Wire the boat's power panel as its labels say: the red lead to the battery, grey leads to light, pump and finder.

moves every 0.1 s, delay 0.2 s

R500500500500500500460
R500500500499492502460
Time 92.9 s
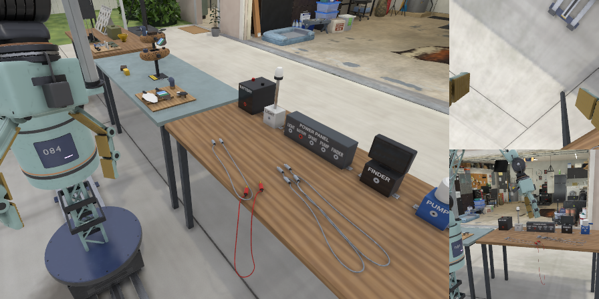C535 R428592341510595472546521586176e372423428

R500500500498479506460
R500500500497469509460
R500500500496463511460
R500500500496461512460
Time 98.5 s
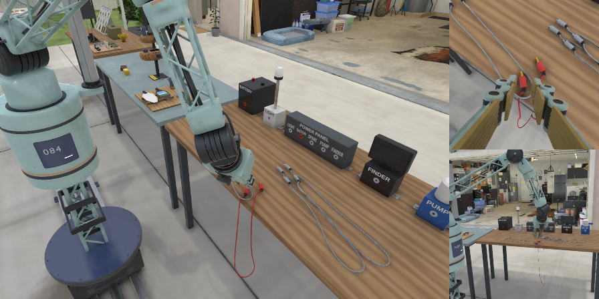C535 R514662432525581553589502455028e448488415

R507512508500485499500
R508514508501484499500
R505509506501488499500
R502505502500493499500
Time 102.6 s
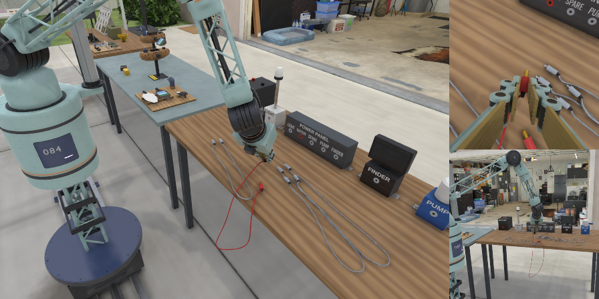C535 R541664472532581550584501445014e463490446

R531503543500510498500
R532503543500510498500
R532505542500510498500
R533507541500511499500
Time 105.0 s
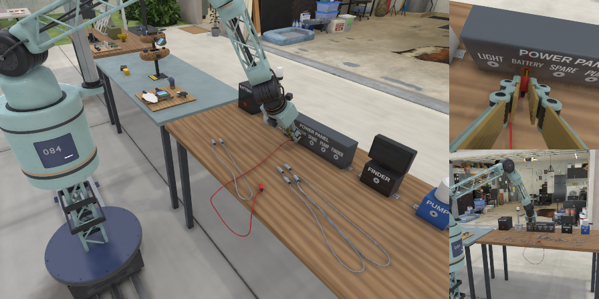C535 R578669517548580535558500419014e475501488

R510500507
R513500509
R515499510
R517499512
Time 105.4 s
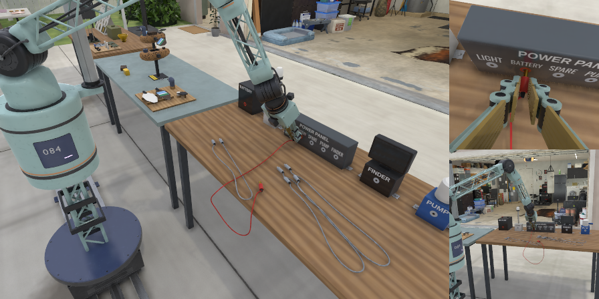C535 R578670517547581534558500419014e475501489

R515501510
hold
hold
R507499504
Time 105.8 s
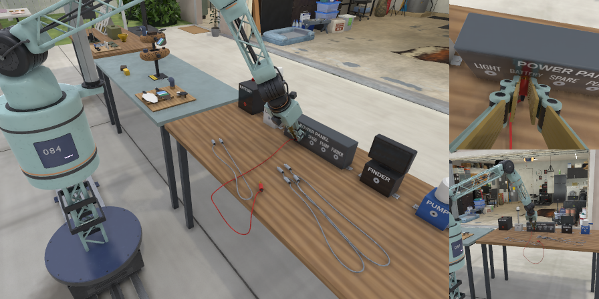C535 R582670520547581534558500419015e476503491

hold
hold
hold
R504499502
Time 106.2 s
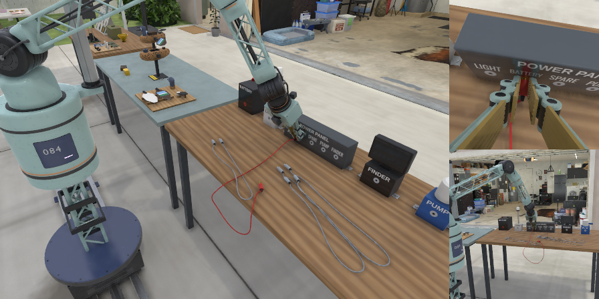C535 R582670520547581534558500419014e476503490

R501499500501500498510
R500499499
hold
hold
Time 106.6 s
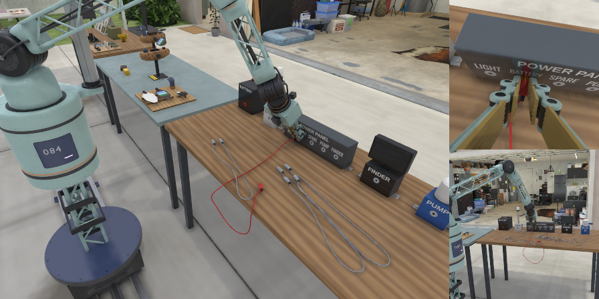C535 R582670520548581534558500419014e476503490

hold
hold
hold
hold
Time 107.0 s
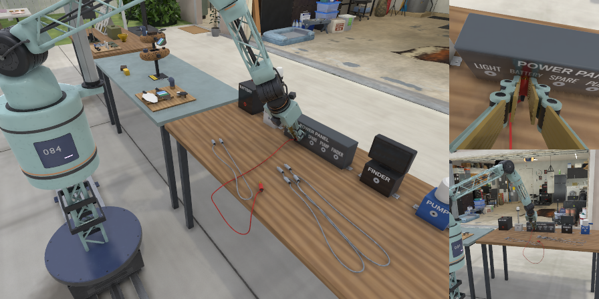C535 R582670520549580535558500419016e476503490

R499501499
R493501495
R486501491
R482503488
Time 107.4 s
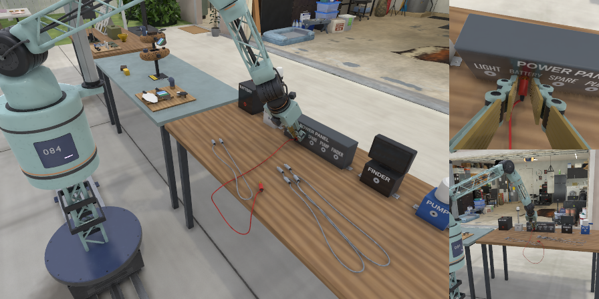C535 R582669520549580535558500419025e476503490

R482507488
R488510492
R495507496
R499505500
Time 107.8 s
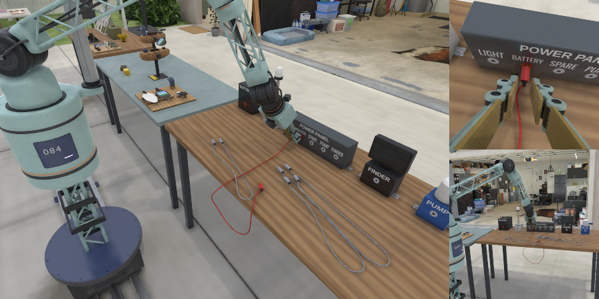C535 R576671515549580535558500419025e475501487

hold
hold
R500500500500500501475
hold
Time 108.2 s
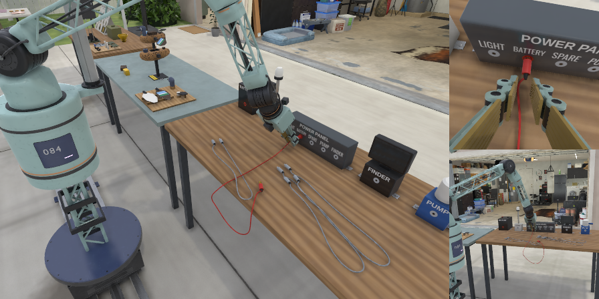C535 R574673514549580535558500419025e476502486

R500500500500500500500
hold
hold
hold
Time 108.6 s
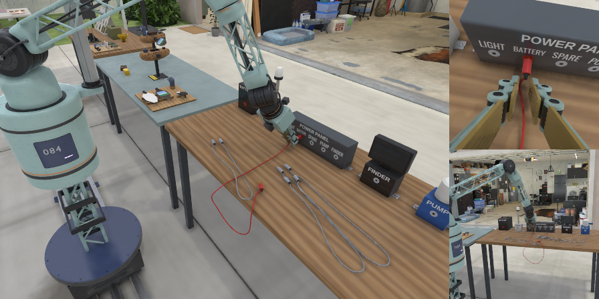C535 R574673515548580535558500419014e476502486

hold
R503500502
R506500504
R508499506
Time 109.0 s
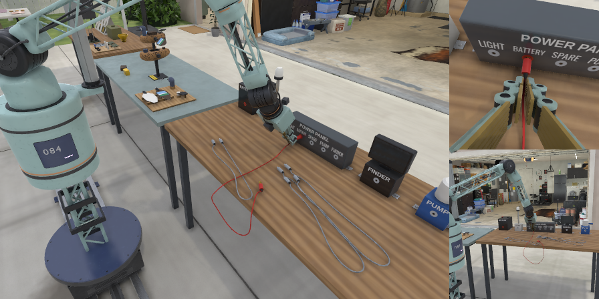C535 R574673514549580535558500419005e476502486

R511499508
R513500509
R515500510
R515500510
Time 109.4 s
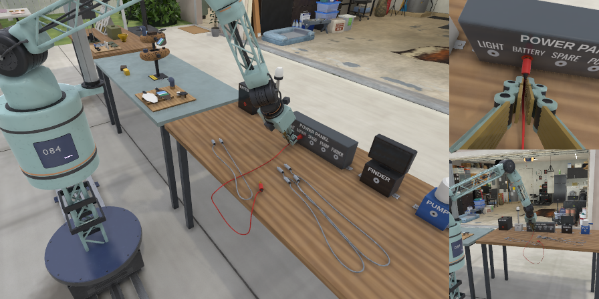C535 R575673514548581534558500419005e476502487

hold
hold
hold
hold
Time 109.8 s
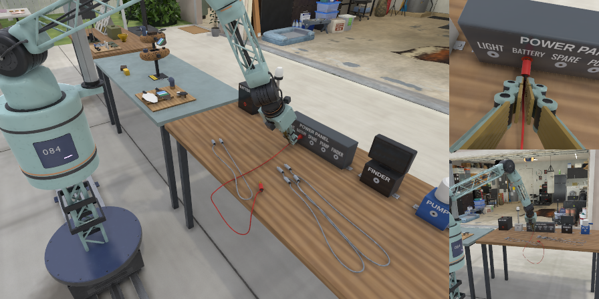C535 R575672515547581534558500419005e476502487

R514501510
R515501511
R517501512
hold
hold
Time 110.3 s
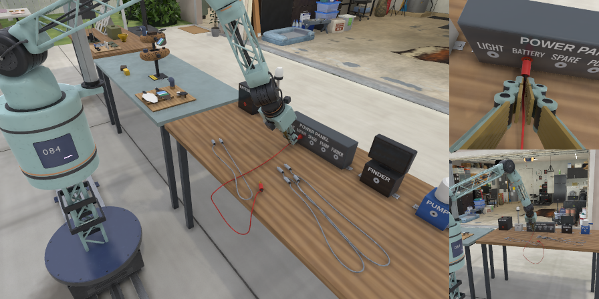C535 R575672515547581534558500419005e476502487

hold
hold
hold
R508501506
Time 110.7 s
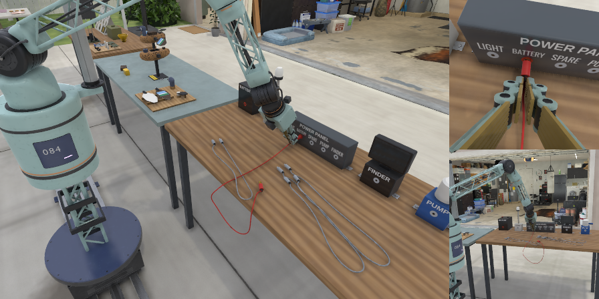C535 R575672515547582534558500419005e476502487

R501501502
R497503499
hold
hold
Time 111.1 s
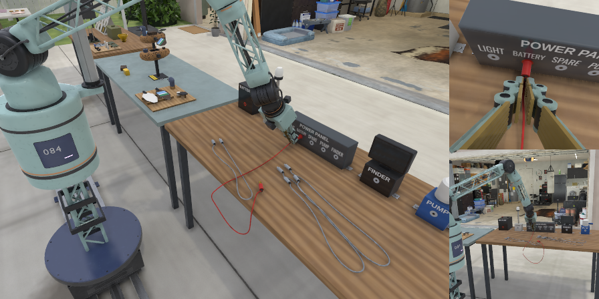C535 R575672516548580535558500419005e476502487

hold
hold
hold
hold
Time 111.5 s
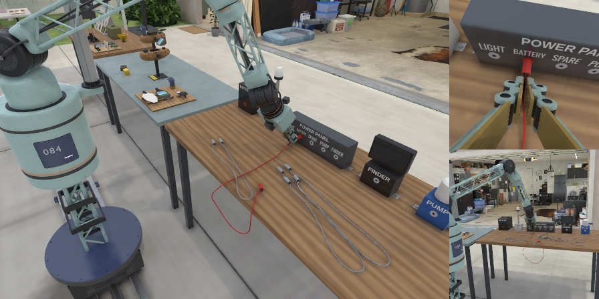C535 R575672515549580535558500419004e476502487

R500501500
hold
R499501499
R498501498
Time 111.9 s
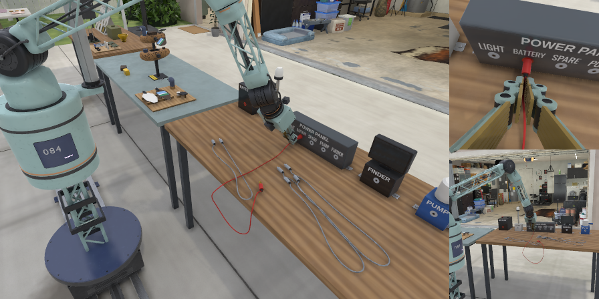C535 R575672515549580535558500419004e476502486

hold
hold
hold
hold
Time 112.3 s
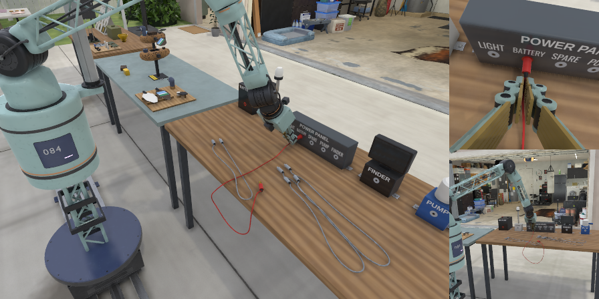C535 R575673515549580535558500419004e476502486

R499501500500500500522
hold
hold
hold
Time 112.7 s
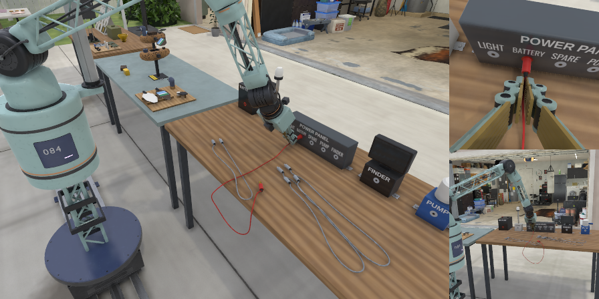C535 R575673515549580535558500418004e476502486

R500499500
hold
hold
R498496499499497500500
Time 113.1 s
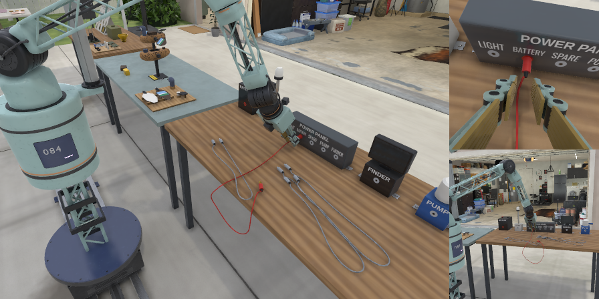C535 R574673515549580535558500418028e476502486

R494490498499493500500
R485483496500488500500
R475480496501483501500
R466480498500480501500
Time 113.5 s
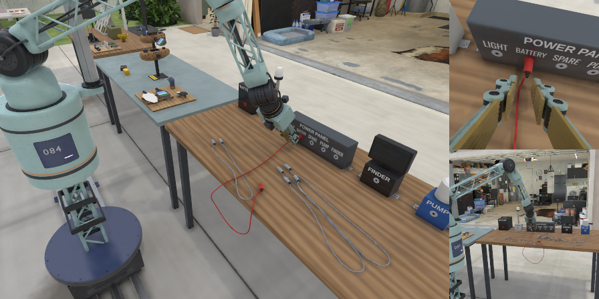C535 R573670514547580537563499422028e475501485

R460483500500479501500
R454488503501479501500
R450490504501478502500
R446493506500478502500
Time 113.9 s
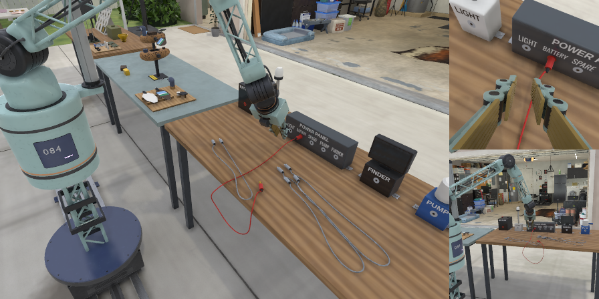C535 R559662514536580547581498442028e471493479

R444496508500478502500
R443499509501478502500
R444502509501478503500
R446503509500478503500
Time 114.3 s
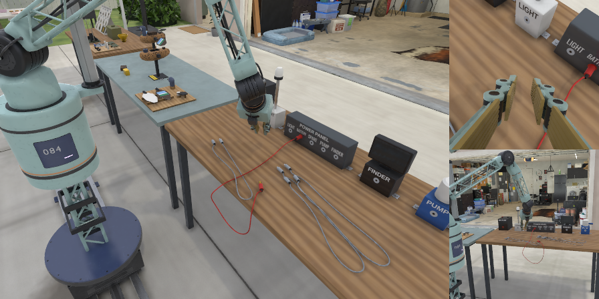C535 R537660516521581555594497467028e467486475

R448505510500478502500
R452506510500478502500
R456508509500478502500
R463509507500478502500
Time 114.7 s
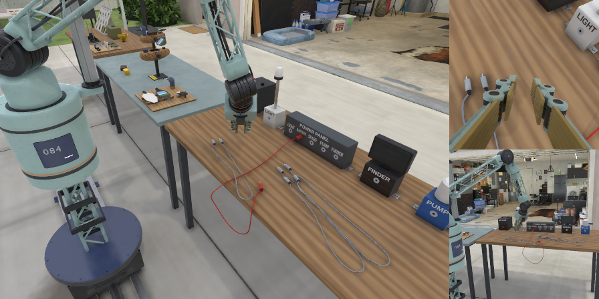C535 R515661520504581558600498496028e466484475

R470510506500479502500
R479509504500481502500
R488507503500484502500
R494505501500489501500
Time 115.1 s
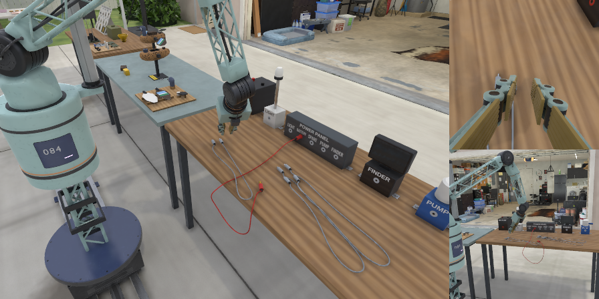C535 R501665523487581557597498524028e467486478

R498504501500494501500
R499501501500497501500
hold
hold
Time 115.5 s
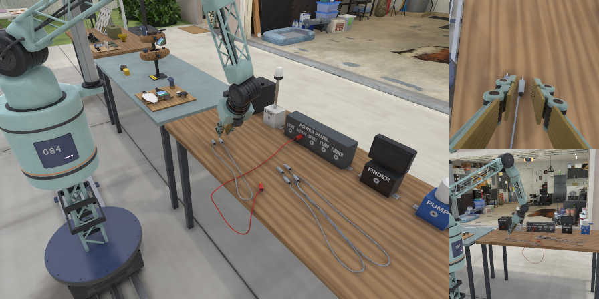C535 R498666523478581555593500537028e469490480

hold
R500503500
R499514502
R498525504
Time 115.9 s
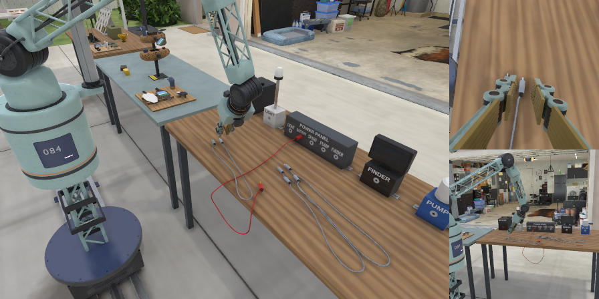C535 R499666523478581554593500538028e470490480

R497528505
R497522504
R498514503499500499500
R500508502
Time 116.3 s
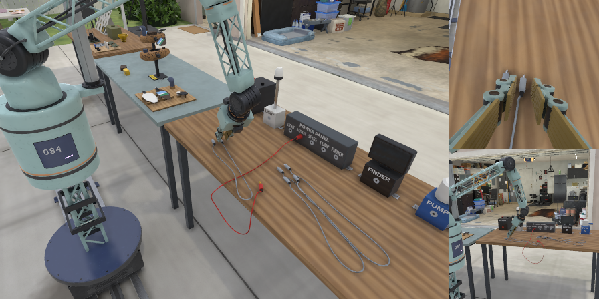C535 R498676525477581555592500538028e473497481

R500503501
hold
hold
R499500500500500500490
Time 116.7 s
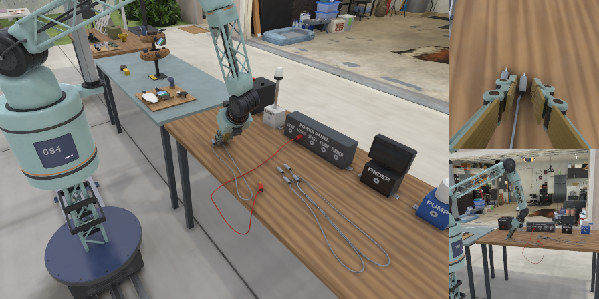C535 R498679525478581554592500538028e474500482

R499500500500500500472
hold
hold
hold
hold
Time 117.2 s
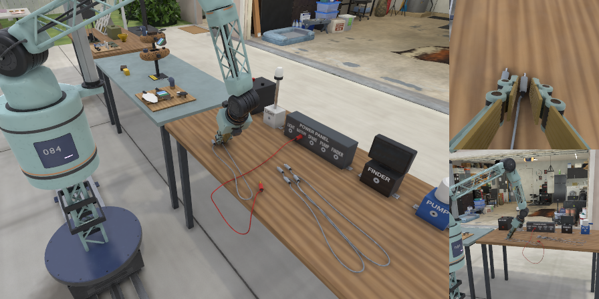C535 R497679525478581554592500538016e474500482

hold
hold
R502493500500505500500
R504486500500510500500
R509479499500515499500
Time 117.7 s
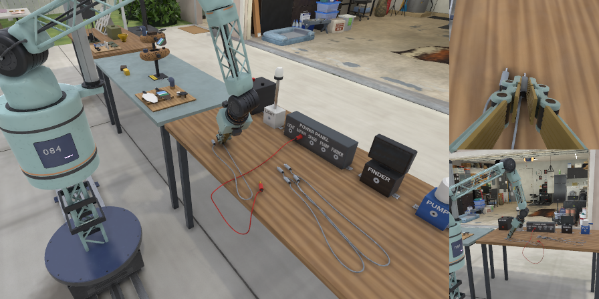C535 R497679525478581554592500538011e474500482

R515477499500518500500
R523478498501520500500
R529482498501520500500
R534486498501520500500
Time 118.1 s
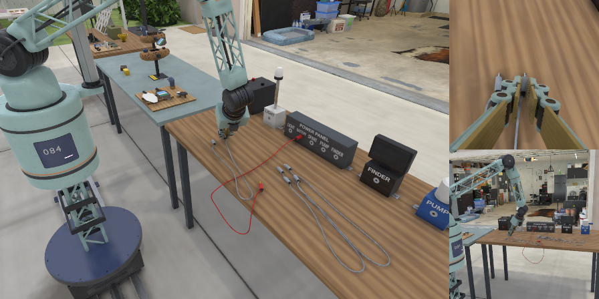C535 R501671525489582557598500519011e470491480

R538489498500520500500
R543492498500521499500
R546495499500521499500
R548498499500521498500
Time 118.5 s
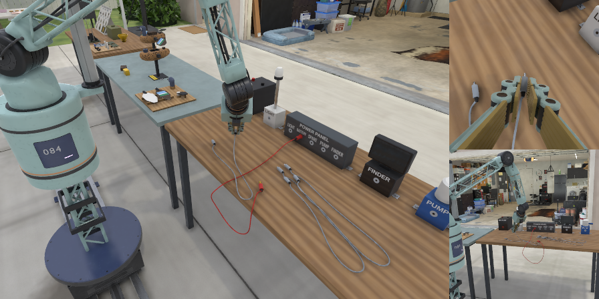C535 R514665524504581558600501491011e467486478

R549499500500521498500
R550502501500521498500
R550504502499522498500
R548505504499522498500
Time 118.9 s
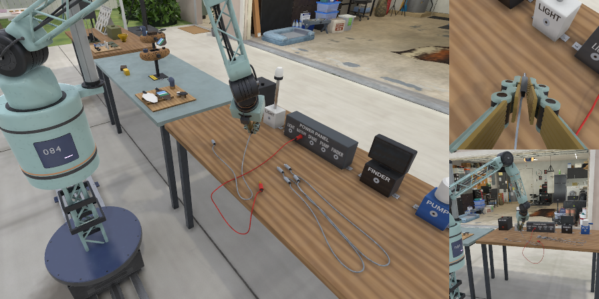C535 R534664524520581555593501463011e468487480

R545505506499522498500
R542507508499522498500
R538509509499521498500
R529507509499518498500
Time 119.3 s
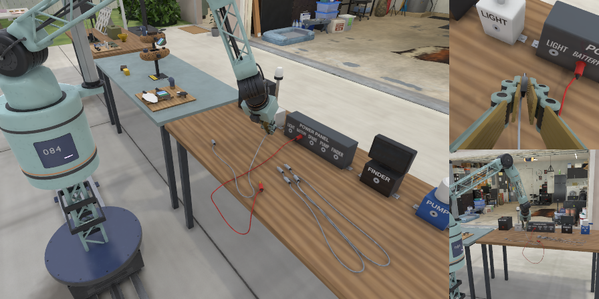C535 R553665525535581546578502438011e470491487

R520505508499514498500
R512503506499509498500
R507502504499505499500
R503501502
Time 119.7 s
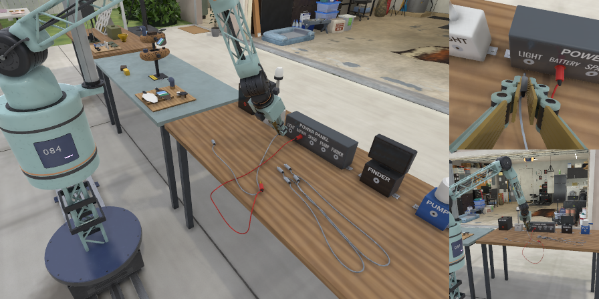C535 R565668528546581536560501420011e472495495

hold
hold
R500500500500500500500
R501500501
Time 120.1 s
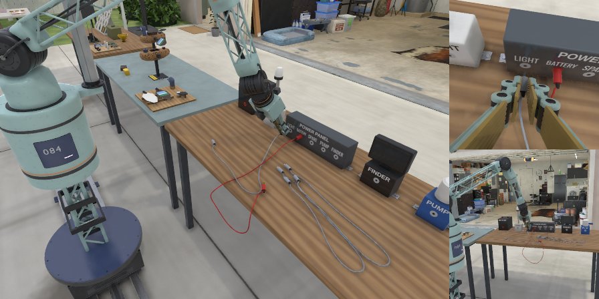C535 R567669529548581533557500418011e472495498

R504500504500502500500
R506501507500503500500
R507501507
R507500505
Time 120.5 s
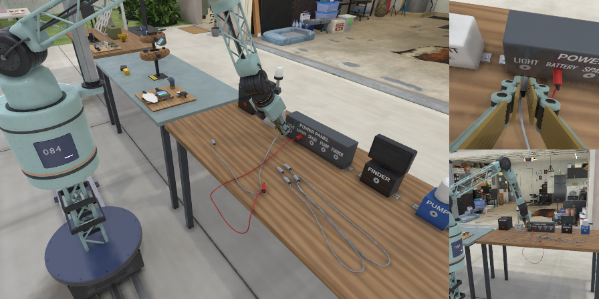C535 R568669530548581533555500417011e472496498

R506499504
R506499504
R507500504500500499500
R509500505
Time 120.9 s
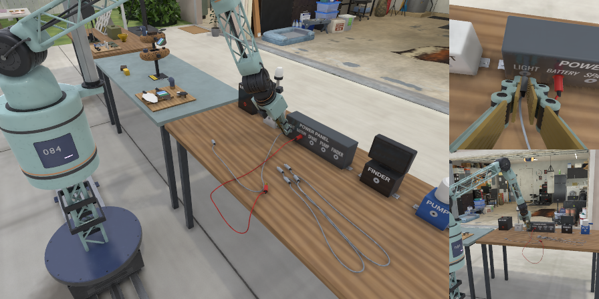C535 R570669532549582532554500416011e473497501

R510501507
R511501508
hold
hold
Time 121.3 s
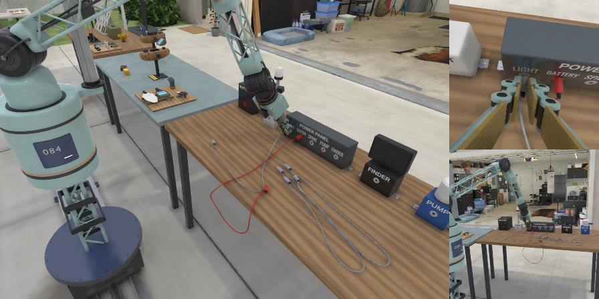C535 R571670532548582531554500416012e473498501

R510499506
hold
hold
hold
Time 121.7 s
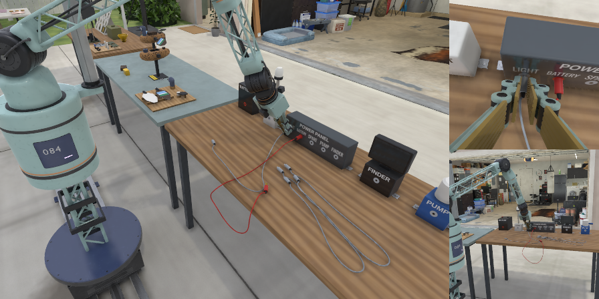C535 R572670532547583530554500416011e473498502

hold
R511499508
R512500509
R512500509
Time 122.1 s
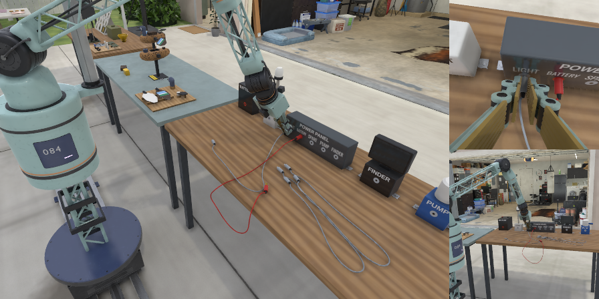C535 R572670533547583530554500416012e473498502

hold
hold
hold
R505500503
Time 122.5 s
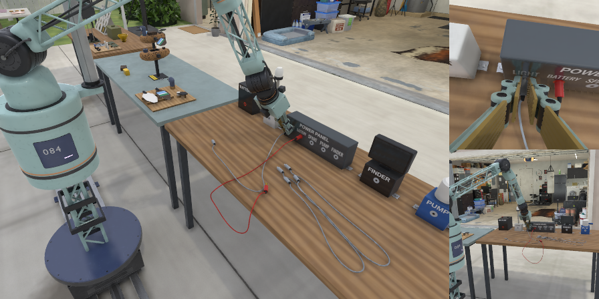C535 R573670533548582531555500416012e473498502

R501500501502500498510
R501500500
hold
hold
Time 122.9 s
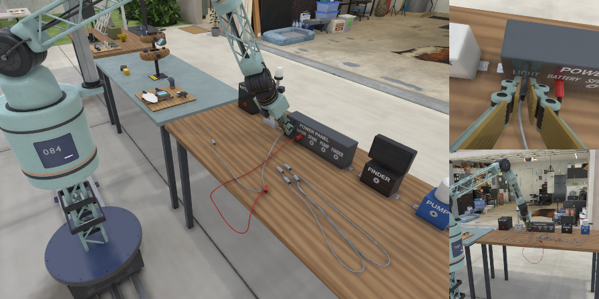C535 R573670533549581531555500416013e473498502

R499500500
R493500496
R487500491
R482503488
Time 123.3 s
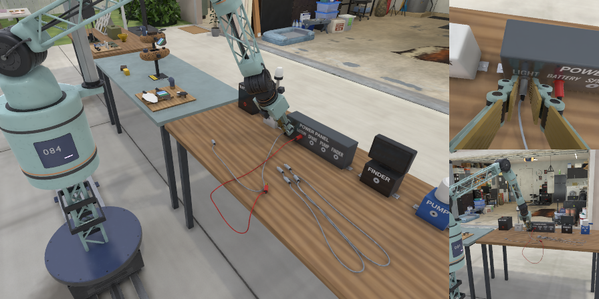C535 R572670533549581532555500416022e473499501

R482506489
R488509493
R495507497
hold
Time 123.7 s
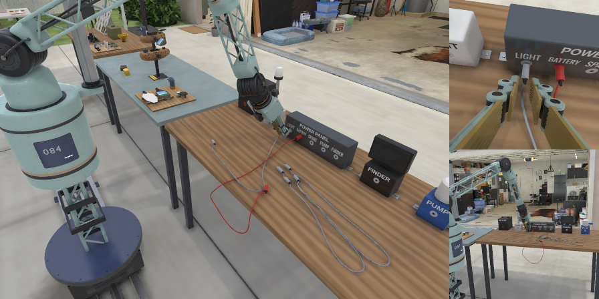C535 R566671529550581532554500416022e473497499

hold
hold
R500500500499500501478
hold
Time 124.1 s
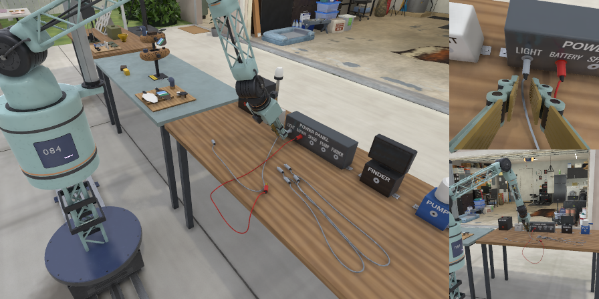C535 R565673528549581532555500416022e473498498

R500500500500500500500
hold
hold
hold
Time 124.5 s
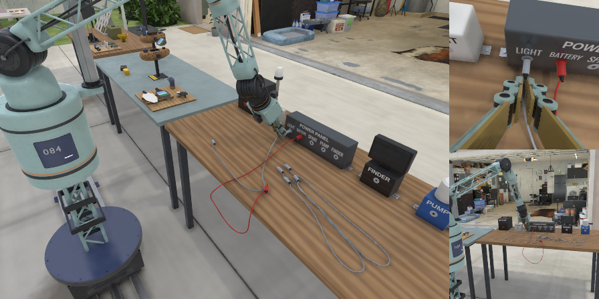C535 R565673528549581532555500416005e473498499

hold
R502501502
R504501503
R506501504
R507501505
R509500506
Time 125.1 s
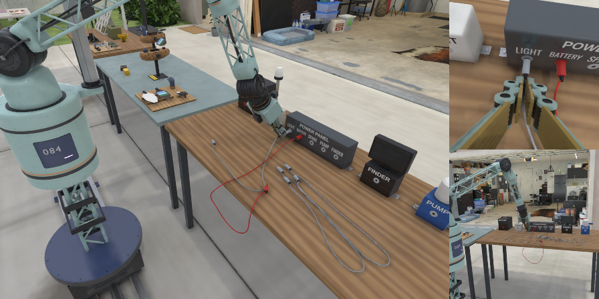C535 R565673528548582532555500416004e473498499

R510500507
R510500507
R510500507
hold
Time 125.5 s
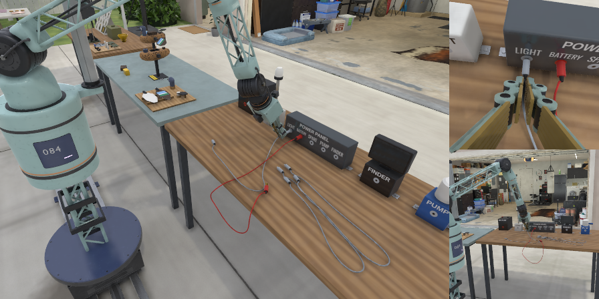C535 R565673529548582531554500416004e473498499

hold
R511500508
R512500509
R513500510
R514500510
R514500510
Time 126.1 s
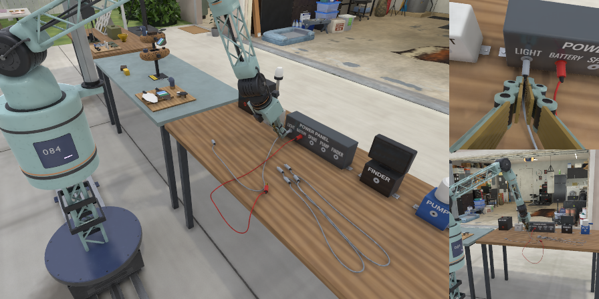C535 R566673529548582531554500416005e473498499

hold
hold
R513498510
R513497510
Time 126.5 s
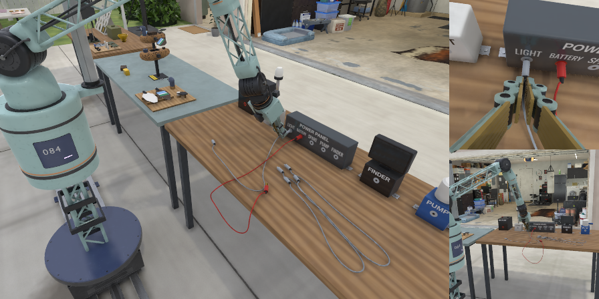C535 R566673529547583530554500416005e473498500

hold
hold
hold
R513498510
